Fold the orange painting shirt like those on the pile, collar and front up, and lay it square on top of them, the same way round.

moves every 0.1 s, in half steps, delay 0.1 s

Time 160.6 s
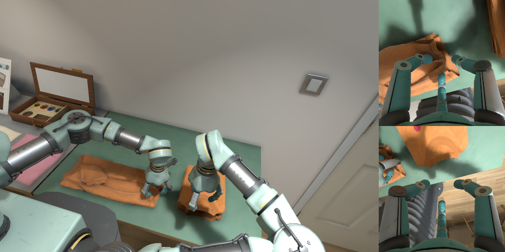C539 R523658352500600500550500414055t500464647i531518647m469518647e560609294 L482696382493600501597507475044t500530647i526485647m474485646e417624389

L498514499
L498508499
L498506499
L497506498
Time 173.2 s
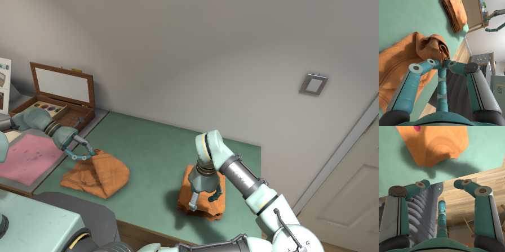C539 R523658352500600500550500414055t500464647i531518647m469518647e560610293 L415669401583552479550414487001t500512645i507496644m494497643e305649378

L458538508497500486500
L461536508497500486500
L464536507496500488500
L467536507496500488500
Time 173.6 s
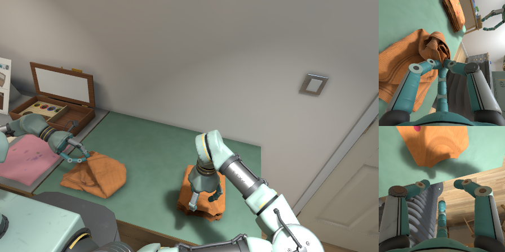C539 R523658352500600500550500414055t500464647i531518647m469518647e560610293 L408675402587545478543411489001t500512645i506496644m494497643e301653372

L468534505498500489500
L471532504497500491500
L473530504498498492500
L476528503498500492500
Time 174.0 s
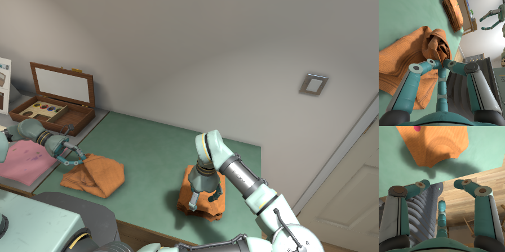C539 R523658352500600500550500414055t500464647i531518647m469518647e560610293 L404681403589539477538408490001t500512645i506496644m494497643e299656369

L479524503
L482522502499500494500
L486516503499500494500
L490512501
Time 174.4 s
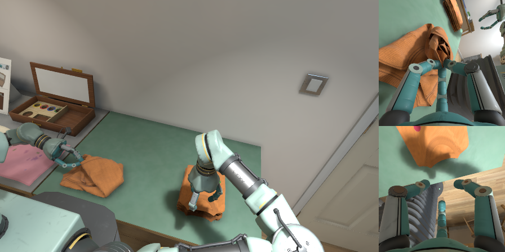C539 R523658352500600500550500414055t500464647i531518647m469518647e560610293 L400685404590536477535407491001t500512645i506496644m494497643e298658367

hold
hold
hold
hold
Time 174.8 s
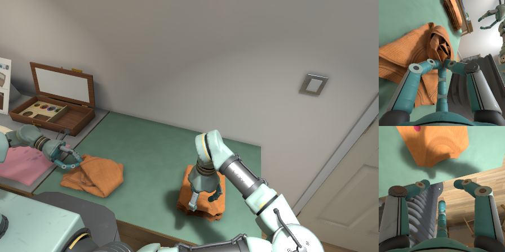C539 R523658352500600500550500414055t500464647i531518647m469518647e560610293 L399686404591534477533406491001t500512645i506496644m494497643e298658367

hold
hold
L501496498
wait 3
L499498497
hold
hold
L496500499
L493502500
L487502501499500497500
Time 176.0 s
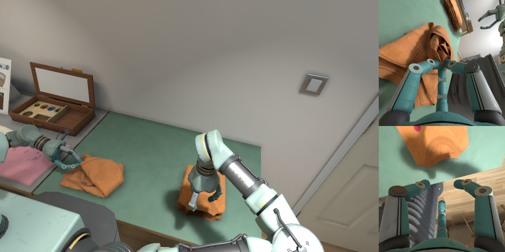C539 R523658352500600500550500414055t500464647i531518647m469518647e560610293 L399686404591534477533406491001t500512645i506496644m494497643e298658367

L483504503
L481504504498500496500
L481504504498500496500
L483504503
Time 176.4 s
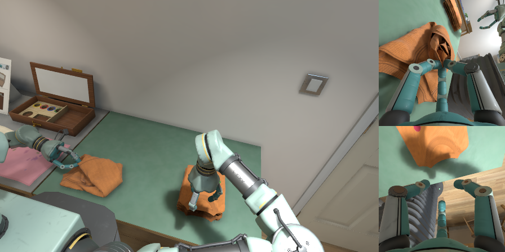C539 R523658352500600500550500414055t500464647i531518647m469518647e560610293 L397688405592532476532405492001t500512645i506496644m494497643e298659366

L486504503499500497500t500488493i486508491m513507491
Lt500491495i490506494m510505494
L496498499t500492496i492505495m508504495
L498494499t500496498i496502498m504502498
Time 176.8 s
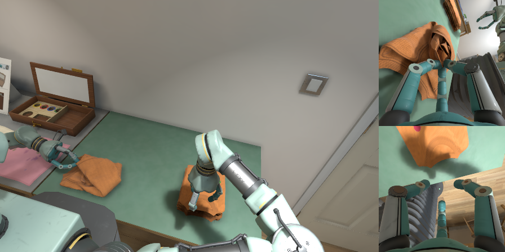C539 R523658352500600500550500414055t500464647i531518647m469518647e560610293 L395688406592531476530405493001t500512645i507496644m494497644e297659365

Lt500502500i503498501m496497501
L498492499t500512502i513492503m486491503
Lt500513502i515492503m484491503
L499494497t500510501m488493502
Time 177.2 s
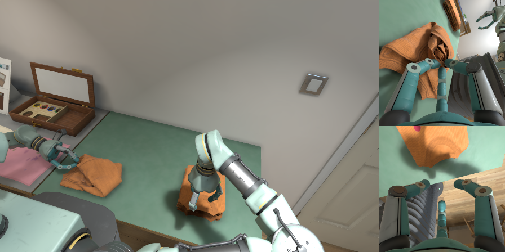C539 R523658352500600500550500414055t500464647i531518647m469518647e560610293 L395688406592531476530405492023t500521647i516490646m484491646e297659365

L499496497t500503500m495497501
L494498498i502499500
L487500501501500503500
L481500504502500504500
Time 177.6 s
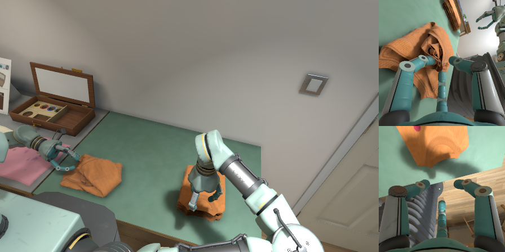C539 R523658352500600500550500414055t500464647i531518647m469518647e560610293 L394688406592532476531405492033t500525647i521488647m479488647e297658365

L476500503503500507500
L472500505503500509500
L469498506502500511500
L467498507504500512500
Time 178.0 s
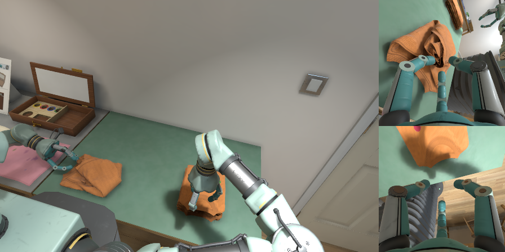C539 R523658352500600500550500414055t500464647i531518647m469518647e560610293 L390688407590536477535407491033t500524647i521488647m479488647e296656364

L464496507504500515500
L460494509505500518500
L457490510504500519500t500501500i501500500m499500500
L457486510506500523500
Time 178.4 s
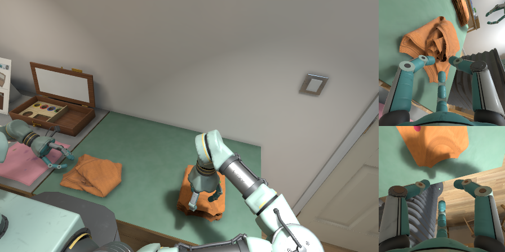C539 R523658352500600500550500414055t500464647i531518647m469518647e560610293 L384688409587544478543410489033t500525647i521488647m479488647e294652364

L459482507507500526500t500502500i501499500m499499500
L473476504508500527500i501499500
L484472502507500529500t500502500i502499500m499499500
L496462499508500532500
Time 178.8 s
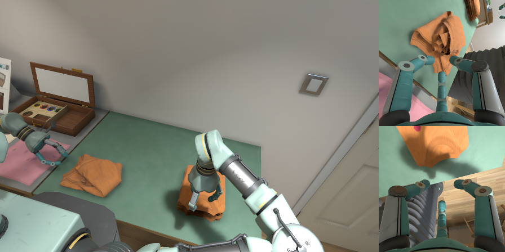C539 R523658352500600500550500414055t500464647i531518647m469518647e560610293 L379685410580557480555418486036t500527647i523487647m478487647e292647364

L501454498508500534500t500502500i502499500m498499500
L505446496510500536500t500501500
L505442496510500536500t500501500
L505442496510500536500
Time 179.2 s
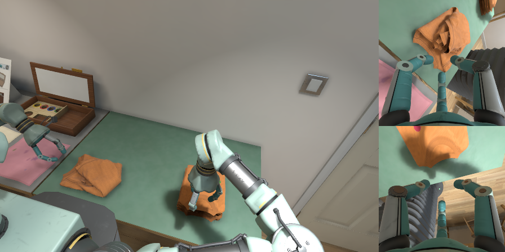C539 R523658352500600500550500414055t500464647i531518647m469518647e560610294 L379678410567572483570431482040t500528647i524486647m476486647e293642367

L505446496510500536500
L508450496508500534500
L512454493509500533500t500501500i501499500m499499500
L517460492508500532500
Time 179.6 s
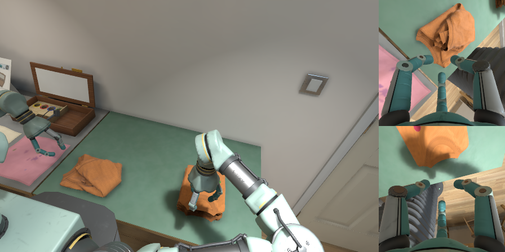C539 R523658352500600500550500414055t500464647i531518647m469518647e560610294 L380671410552584486582446479041t500529647i525486647m476486647e297636373

L521462490508500532500
L527464489508500532500
L532466488507500529500t500501500m499500500
L535468487508500527500
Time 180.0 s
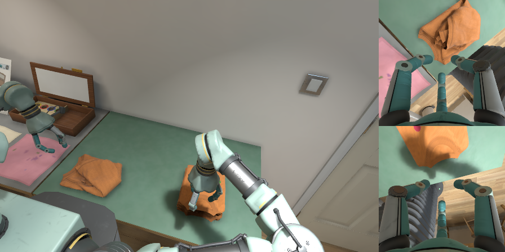C539 R523658352500600500550500414055t500464647i531518647m469518647e560610293 L383666408537592490589462477043t500529647i525485647m475485647e303631380

L536472486507500526500
L538474487507500526500
L539476485506500523500
L538478487505500521500
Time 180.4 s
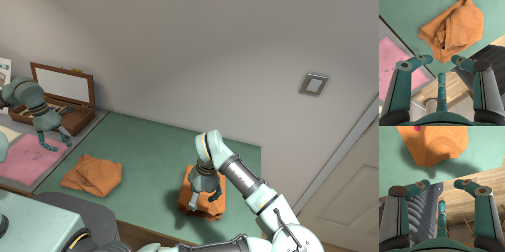C539 R523658352500600500550500414055t500464647i531518647m469518647e560610293 L389662406523597494594476476043t500530647i526485647m474485647e312626387

L536480486507500519500
L533484486505500518500
L531486487504500515500
L527488489503500514500
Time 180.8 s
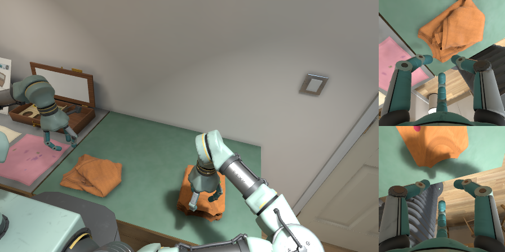C539 R523658352500600500550500414055t500464647i531518647m469518647e560610293 L394660405513599496596486475044t500530647i526485647m474485647e320621392

L523490491502500511500
L514492493502500508500
hold
hold
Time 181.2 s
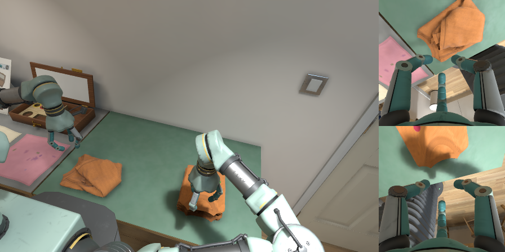C539 R523658352500600500550500414055t500464647i531518647m469518647e560610293 L397658404508600498596492475044t500530647i526485647m474485647e325618395

hold
hold
L503504499500504500500i501500500
L509508504502508501500
L516514506502512504500
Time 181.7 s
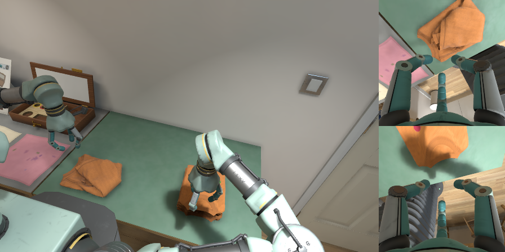C539 R523658352500600500550500414055t500464647i531518647m469518647e560610293 L398659404508600498596492474044t500530647i526485647m474485647e326618395

L522518507502516504500t500501500
L525522509502518504500
L528526509502520504500
L529532510504522505500
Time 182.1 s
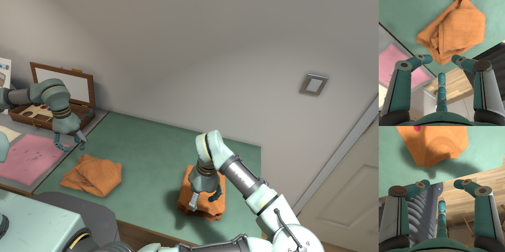C539 R523658352500600500550500414055t500464647i531518647m469518647e560610293 L402663406505600498593495465045t500531647i526485647m474485647e330619397

L531534511504524505500i501499500m499499500
L533538512504524505500
L534540513502524504500
L533544512502524504500
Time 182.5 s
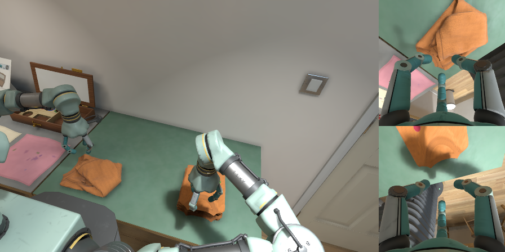C539 R523658352500600500550500414055t500464647i531518647m469518647e560610293 L407669408502600499588498453046t500531647i527484647m473484647e337620400

L533544512502524504500
L531546511501524503500
L530546513502522501500
L530548513502520501500
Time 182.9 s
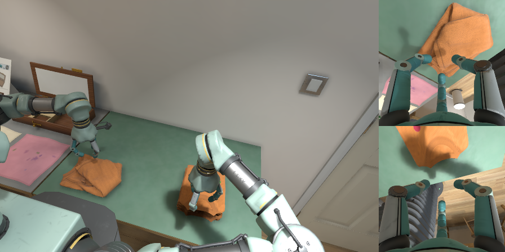C539 R523658352500600500550500414055t500464647i531518647m469518647e560610293 L412676410500600500581500442046t500531647i527484647m473484647e343623402

L530550513500520500500
L529550510500520500500
L527548511500518500500
L520546506501514498500
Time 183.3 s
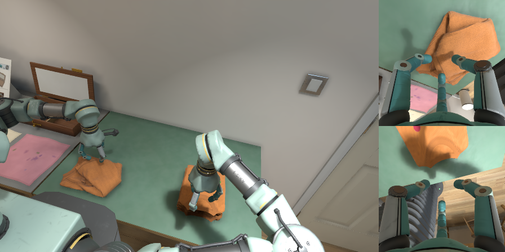C539 R523658352500600500550500414055t500464647i531518647m469518647e560610293 L417683412499600500575500434046t500531647i527484647m473484647e347626403

L514544504501510498500
L506542502
L502538501
L500532500
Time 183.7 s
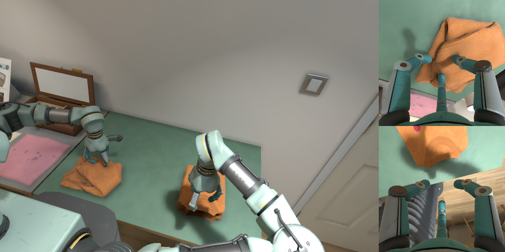C539 R523658352500600500550500414055t500464647i531518647m469518647e560610293 L419692413500600500572500430046t500531647i527484647m473484647e349631403

L498526499
L498518499
hold
hold
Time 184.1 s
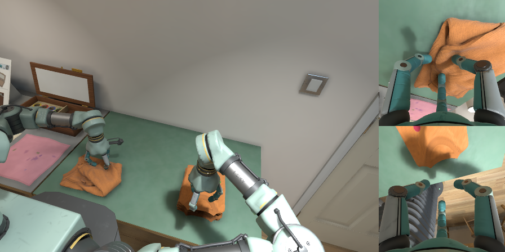C539 R523658352500600500550500414055t500464647i531518647m469518647e560610293 L419695413500600500571500430046t500531647i527484647m473484647e350634403

hold
hold
Lm499500500
Lm499500499
L497498498
hold
hold
hold
hold
hold
hold
hold
Lm500500501
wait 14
Lt500499499i498501499m501501499
Lt500495499i494504498m506503498
Lt500492498i490506497m510506497
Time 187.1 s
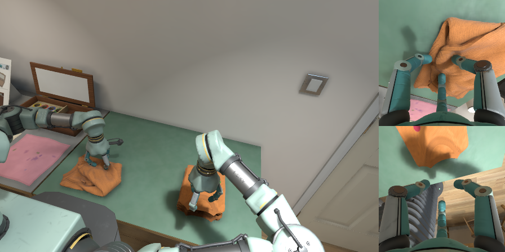C539 R523658352500600500550500414055t500464647i531518647m469518647e560610293 L419695413500600500571500430045t500530646i526485647m474485646e349634403

Lt500491497i489506496m511506496
Lt500492498i491505497m509505497
Lt500494499i494504498m506504498
Li496502499m504503499
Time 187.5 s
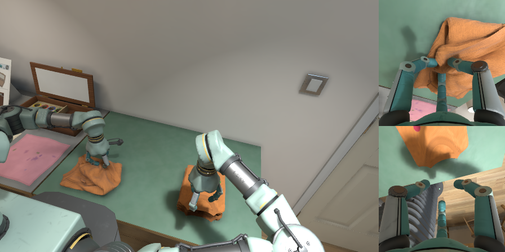C539 R523658352500600500550500414055t500464647i531518647m469518647e560610293 L419695413500600500571500430019t500520644i514492643m485491643e349634403

Lt500496499i496502499m504502499
L496496499t500496499m504502500
Li497502500
Lt500497500m503502500
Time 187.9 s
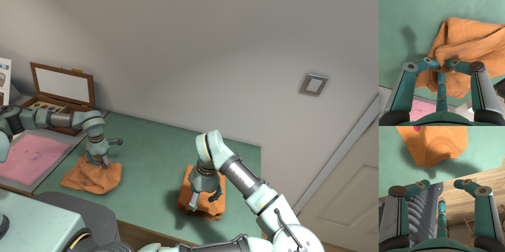C539 R523658352500600500550500414055t500464647i531518647m469518647e560610293 L419695413500600500571500430012t500516643i511493642m489493642e349634403

L498496499t500497500i497502500m503502499
Lt500497500m503502499
Lt500496499i496501499m504502499
Li497501499
Lt500496499i497502499m504502499
Li496502499
hold
Lt500496499m504503498
Li495502498m505503498
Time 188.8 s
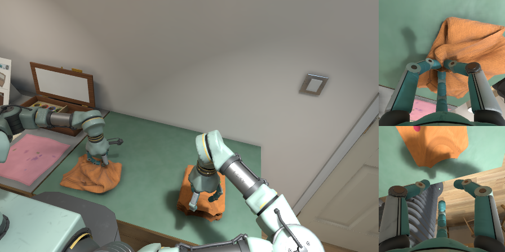C539 R523658352500600500550500414055t500464647i531518647m469518647e560610293 L419695413500600500571500430005t500512645i508496643m491495644e349634403

hold
Lt500496499
L497496498t500495498m506503497
L496492499i494503497
L494486498499500497500
L493482500499502497500
L490478501499502494500
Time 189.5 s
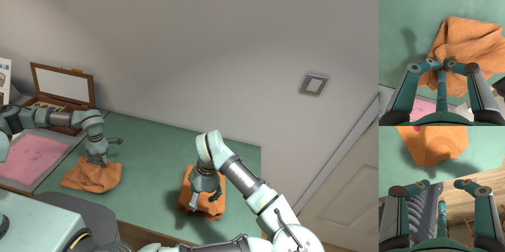C539 R523658352500600500550500414055t500464647i531518647m469518647e560610293 L419694413501600500571499430004t500511645i508496643m491495644e348633403

L486478503499504494500
L484478502499504494500
L482484502499506494500e477506494
L481488504498506492500e476510493
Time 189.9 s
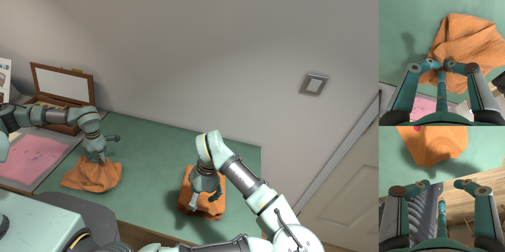C539 R523658352500600500550500414055t500464647i531518647m469518647e560610293 L417691414504600499570497428004t500511645i508496643m491495644e345632402

L478494504498508492500
L476496503498508492500
L473498504499510494500
L472498503499510494500
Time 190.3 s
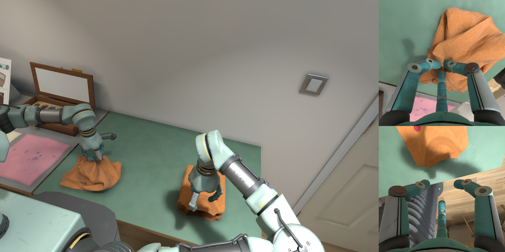C539 R523658352500600500550500414055t500464647i531518647m469518647e560609293 L414690414508600498566493425004t500511645i508496643m491495644e340633401

L471498504499510494500
L469498503499510494500
L471500504502512494500
L471500504502512494500
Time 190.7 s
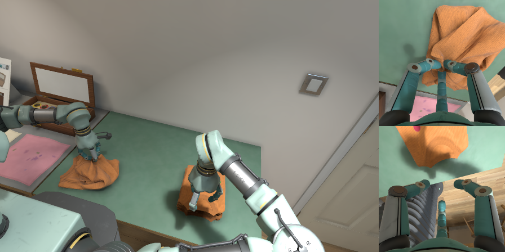C539 R523658352500600500550500414055t500464647i531518647m469518647e560609293 L410690415510599497562491422004t500511645i508496643m491495644e336633400

L472500503501512496500
L473498504501510496500
L476498503499508497500
L481498504499506497500
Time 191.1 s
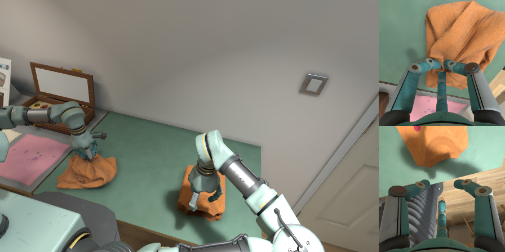C539 R523658352500600500550500414055t500464647i531518647m469518647e560609293 L405691416513599497556490418004t500511645i508496643m491495644e330633397

L487498501
hold
hold
hold
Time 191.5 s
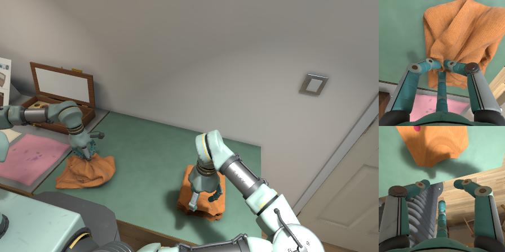C539 R523658352500600500550500414055t500464647i531518647m469518647e560609293 L404691416513599496555489417004t500511645i508496643m491495644e329633397

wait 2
L502498497502500501500
L505498496501498503500
L509498494501496503500
L513500492501494506500
L514500490501492506500
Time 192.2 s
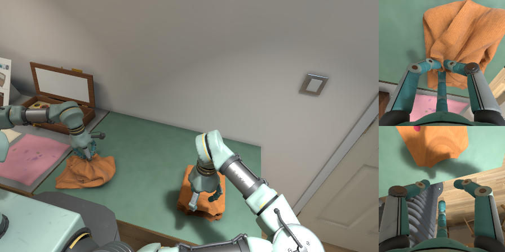C539 R523658352500600500550500414055t500464647i531518647m469518647e560609293 L405691416512599497556490418004t500511645i508496643m491495644e330633397

L517502490501490506500
L517502490500488507500
L518504488502488508500
L518504488502488508500
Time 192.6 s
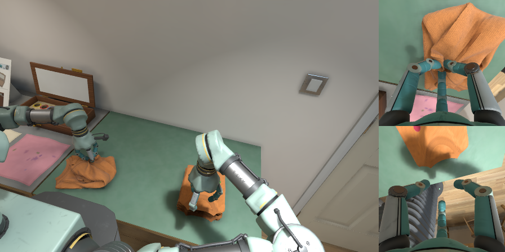C539 R523658352500600500550500414055t500464647i531518647m469518647e560609293 L408691415509600498561493421004t500511645i508496643m491495644e333633399

L518504488502488508500
L518506488502488508500
L517508490502488508500
L516508491503488507500
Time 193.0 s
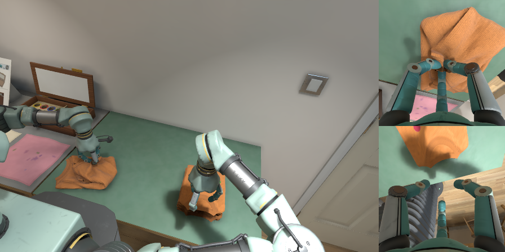C539 R523658352500600500550500414055t500464647i531518647m469518647e560609293 L411693413503600499567497426004t500511645i508496643m491495644e340633401

L513508492501490506500
L510508492501492506500
L506508494501494503500
L503504495501496503500
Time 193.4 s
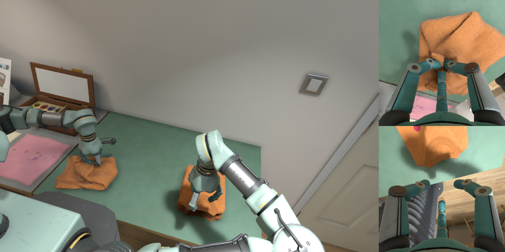C539 R523658352500600500550500414055t500464647i531518647m469518647e560609293 L413694412500600500571500429004t500511645i508496644m491495644e343634402

hold
hold
hold
L498498499
hold
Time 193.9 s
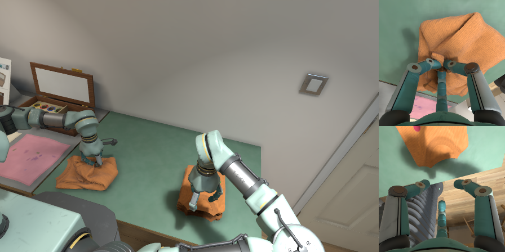C539 R523658352500600500550500414055t500464647i531518647m469518647e560609293 L413695412499600500571500430004t500511645i508496644m491495644e344634402

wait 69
L498496499
Lt500498499i497501499m503502499
L498494499t500504501i504497501m496498501
Lt500509502i509494503m492495503
L497494498501500498500m492495503
L497494498t500510501i510494502m489494502
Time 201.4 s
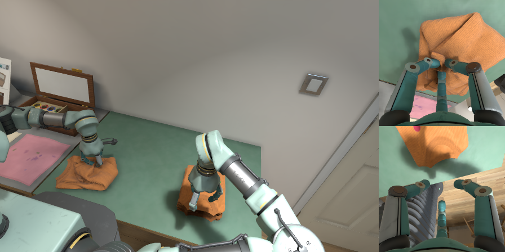C539 R523658352500600500550500414055t500464647i531518647m469518647e560609293 L413694412499600500571500430015t500517646i513492645m487492645e344633402

L497494498t500504501i505497501m495497501
Lt500508500i508496500m492496500
L498494499t500504500i503498500m497498500
L498488499t500506500i505497500m495497500
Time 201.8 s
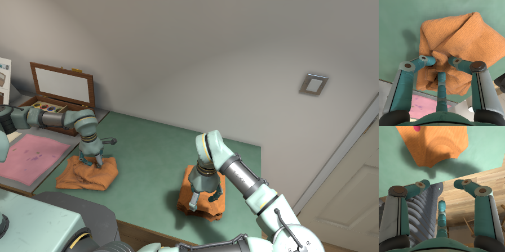C539 R523658352500600500550500414055t500464647i531518647m469518647e560609293 L413694412500600500571500430033t500525647i522487646m479488647e343633402

L498482499500498500500
L497474498t500504500i504498500m496498500
L497468498500496500500t500503500i503498500m496498500
L497462498500496500500t500503500
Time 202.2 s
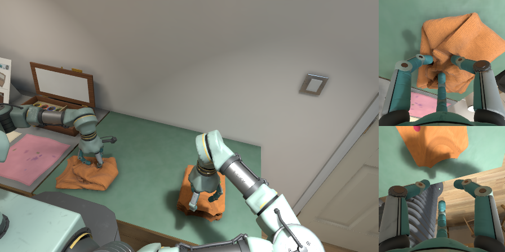C539 R523658352500600500550500414055t500464647i531518647m469518647e560609293 L413691412500600500572500430043t500530647i526485647m475485647e343632402

L497460498500494500500t500503500i502499500m497499500
L498458496500492500500i502499500
L498456496500490500500i502499500m498499500
L498454496500488500500t500501500m499499500
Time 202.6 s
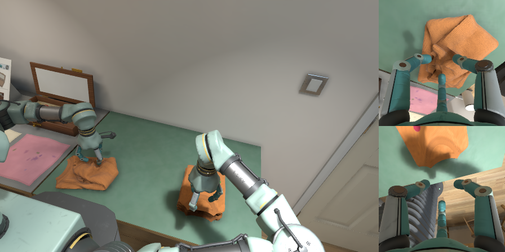C539 R523658352500600500550500414055t500464647i531518647m469518647e560609293 L413684411500600500575500434050t500533647i528483647m471484647e343627402

L499452497500486500500t500501500m499499500
L501452496500482500500
L502452494498478499500t500501500i501500500
L504452493501474498500
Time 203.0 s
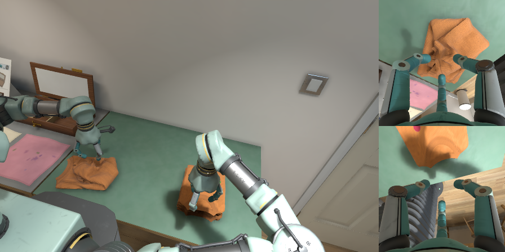C539 R523658352500600500550500414055t500464647i531518647m469518647e560609293 L413677411500600500581500441052t500534647i529483647m470483647e344623402

L506452492500472500500t500501500i501499500m499499500e509484501
L508452491500468500500e515488503
L511454488500464500500t500501500i501499500
L512454486500460500500
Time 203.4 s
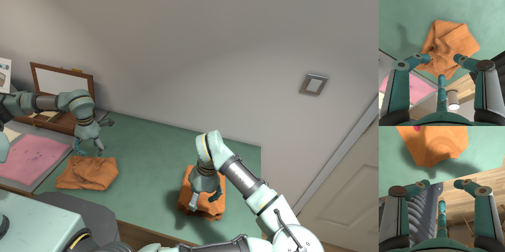C539 R523658352500600500550500414055t500464647i531518647m469518647e560610293 L415671410500600500588500453054t500535647i530482647m470482647e345621402

L512456486500458500500
L514458486500456500500
L514462486500454500500
L517464485500454500500
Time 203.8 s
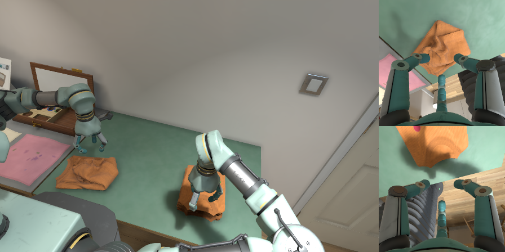C539 R523658352500600500550500414055t500464647i531518647m469518647e560610293 L417663408500600500597500478055t500536647i531482647m469482647e348618403

L516468484500454500500
L516470484500454500500
L514472486500456500500
L513476487500458500500
